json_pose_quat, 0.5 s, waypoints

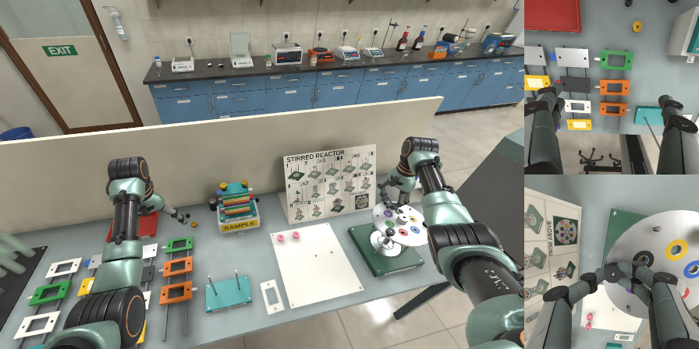R 543 -582 187, 0 0 -100, -97 -24 0, 13, tips 0 -16 143, 12 15 145, -12 14 145. L 604 217 203, 0 0 -100, 0 -100 0, 126, tips 0 75 145, 12 -74 147, -12 -74 147. Base. Head -12 42. Camera 138 -21 795, 72 -16 -68, -21 -98 0
{"right": {"position": [0.543, -0.582, 0.187], "rotation": [0.000, 0.786, -0.618, -0.002], "gripper": 0.013, "thumb": [0.000, -0.016, 0.143], "index": [0.012, 0.015, 0.145], "middle": [-0.012, 0.014, 0.145]}, "left": {"position": [0.604, 0.217, 0.203], "rotation": [0.000, 1.000, 0.000, 0.001], "gripper": 0.126, "thumb": [0.000, 0.075, 0.145], "index": [0.012, -0.074, 0.147], "middle": [-0.012, -0.074, 0.147]}, "base": [0.000, 0.000, 0.000], "head": [-0.216, 0.737]}

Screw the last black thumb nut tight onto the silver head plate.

{"right": {"position": [0.543, -0.582, 0.190], "rotation": [0.000, 0.659, -0.752, -0.003], "gripper": 0.000, "thumb": [0.000, 0.019, 0.120], "index": [0.012, -0.016, 0.128], "middle": [-0.012, -0.014, 0.131]}, "left": {"position": [0.603, 0.217, 0.203], "rotation": [0.001, 1.000, 0.000, 0.002]}}
